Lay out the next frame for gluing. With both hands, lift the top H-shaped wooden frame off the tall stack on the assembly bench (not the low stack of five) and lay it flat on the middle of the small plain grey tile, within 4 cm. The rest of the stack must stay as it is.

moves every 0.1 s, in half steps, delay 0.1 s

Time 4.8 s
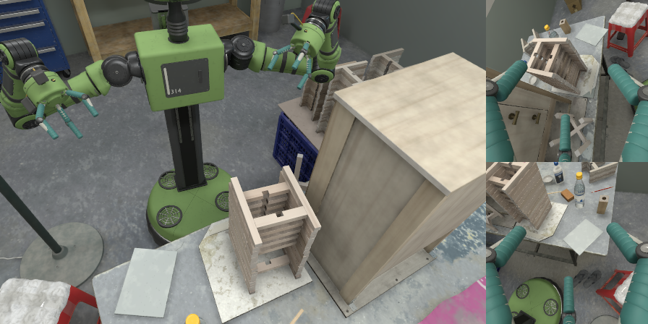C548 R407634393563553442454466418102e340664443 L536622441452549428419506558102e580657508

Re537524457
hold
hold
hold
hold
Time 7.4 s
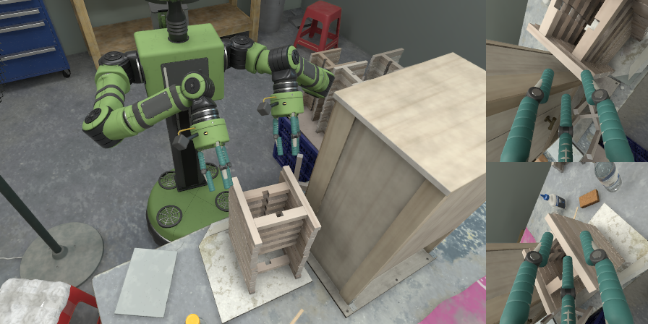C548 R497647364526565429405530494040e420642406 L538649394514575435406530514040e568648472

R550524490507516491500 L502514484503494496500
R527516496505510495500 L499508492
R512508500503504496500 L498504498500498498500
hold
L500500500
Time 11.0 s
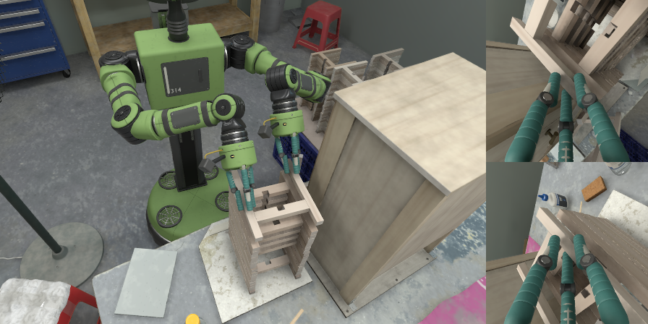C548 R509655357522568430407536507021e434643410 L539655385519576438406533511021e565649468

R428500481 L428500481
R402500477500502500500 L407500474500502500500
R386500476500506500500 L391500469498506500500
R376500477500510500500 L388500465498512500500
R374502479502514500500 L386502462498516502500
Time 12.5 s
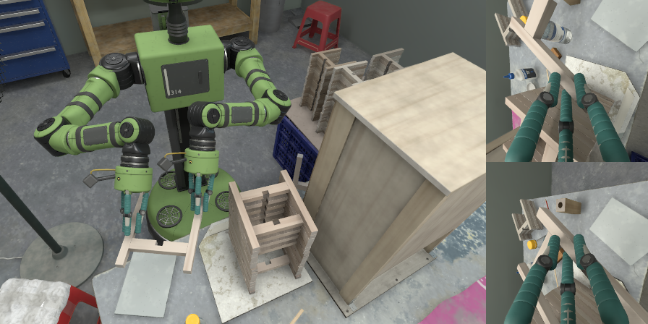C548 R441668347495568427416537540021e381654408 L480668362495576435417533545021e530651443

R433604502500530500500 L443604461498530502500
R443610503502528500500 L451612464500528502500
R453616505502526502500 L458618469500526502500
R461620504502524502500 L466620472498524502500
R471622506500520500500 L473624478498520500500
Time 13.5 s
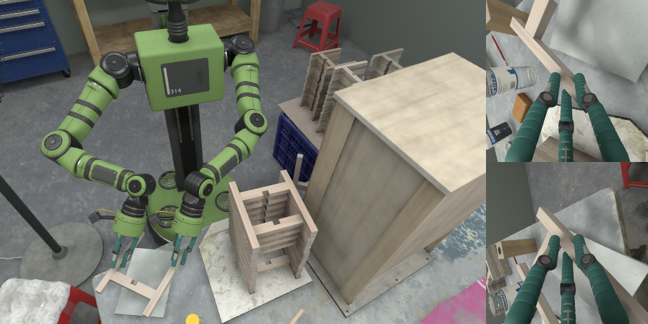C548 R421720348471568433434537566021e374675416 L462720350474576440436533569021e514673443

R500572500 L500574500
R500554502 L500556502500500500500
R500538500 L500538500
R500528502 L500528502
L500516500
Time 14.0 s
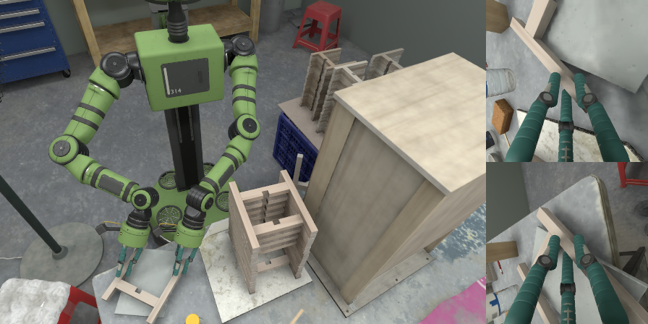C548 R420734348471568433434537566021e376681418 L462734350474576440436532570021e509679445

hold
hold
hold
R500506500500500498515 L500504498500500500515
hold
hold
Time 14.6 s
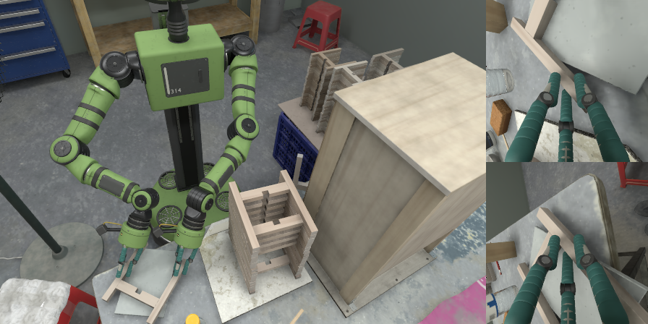C548 R420735348471568433434537566021e376682418 L462735350474575440436533569022e508679445

R502502500502500500500 L500502500
R502500500 L500500500
R502492502 L502492502
R503478505 L503478505
R506452513 L508452513
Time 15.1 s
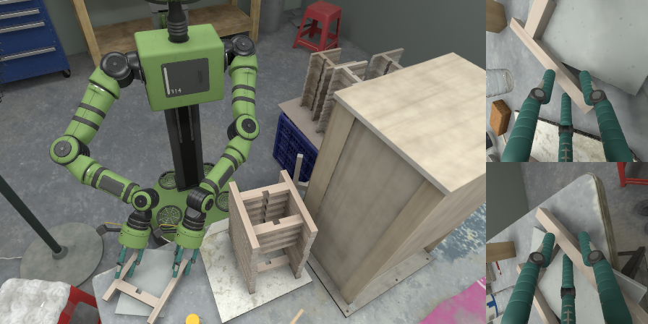C548 R420735348471568433434537566036e376682418 L462735350473575440436533570036e509679446

R511428522 L510430524
R515412535e488458486 L517412535
R519408545e491446480 L519408545
R521412550e495438477 L523412550
R521422548e499438478 L523422550
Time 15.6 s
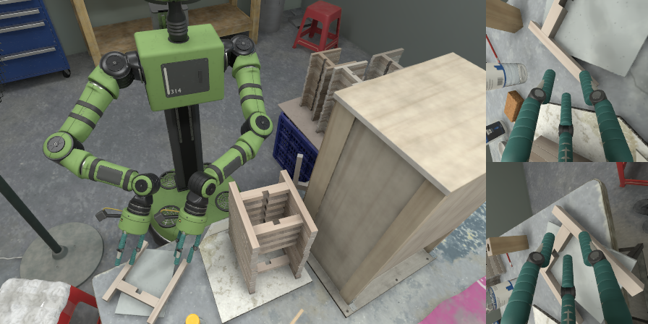C548 R423722353471568433434537566036e374676416 L464722354474575440436533569036e521676446

R516440539e503450482 L518440539
R512460528e502464488 L512458526
R504480515 L506480515e512500504
R501492504
hold
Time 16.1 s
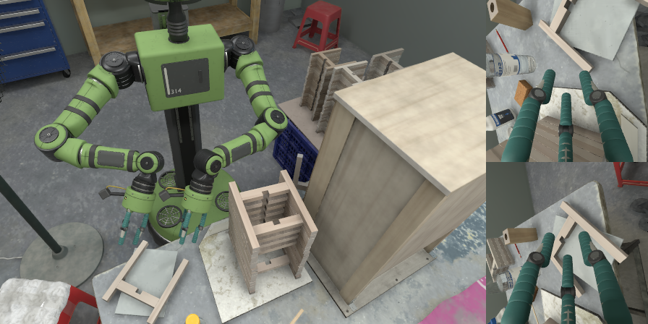C548 R426708362471568433434537566036e374666413 L468708363474575440436533569036e531673448

hold
hold
hold
hold
R500500500
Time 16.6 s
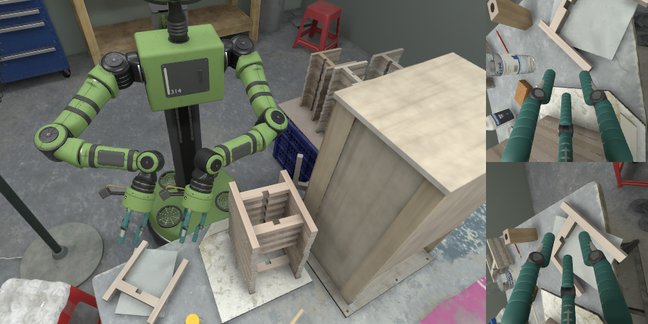C548 R426708362471568433434537566036e374666413 L468708364474575440436533569036e531674448

hold
hold
hold
hold
hold
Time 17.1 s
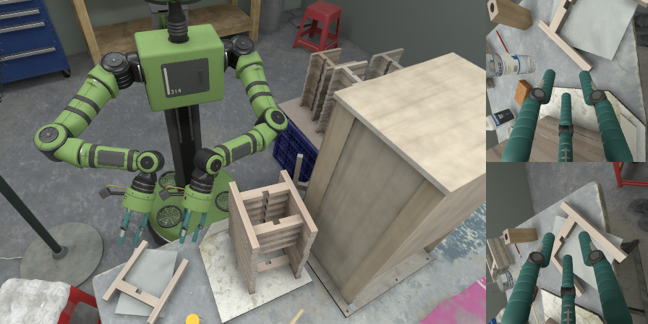C548 R426708362471568433434537566036e374666413 L468708364473575440436533569036e531674448

done
